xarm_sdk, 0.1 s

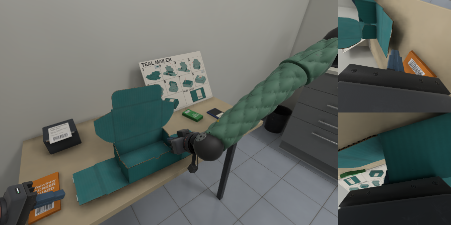R 821 51 48, 86 10 -49, -5 99 12, 3. L 797 450 46, 30 -78 -55, -2 57 -82, 0. Base. Camera 385 313 504, 73 -43 -54, -52 -85 -2
right.set_servo_cartesian([820.6, 50.5, 47.5, 166.8, 59.5, 171.4])
right.set_gripper_position(20)
left.set_servo_cartesian([797.1, 449.5, 46.0, -124.0, 8.8, -164.9])
left.set_gripper_position(0)
base.move(0.0, 0.0, 0.0)

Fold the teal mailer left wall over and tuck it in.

right.set_servo_cartesian([820.9, 50.4, 46.9, 166.6, 59.2, 171.2])
right.set_gripper_position(4)
left.set_servo_cartesian([797.8, 431.0, 32.9, -124.0, 8.8, -164.9])
